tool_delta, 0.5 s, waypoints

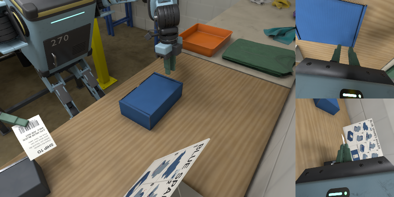R -385 419 362, 93 37 -10, 31 -88 -36, 0. L 76 433 643, 8 99 -6, 65 -1 76, 23. Base. Camera 595, -2 68 74, 100 4 0

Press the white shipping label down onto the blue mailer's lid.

R641512638504510495499 L500500500 B500500500
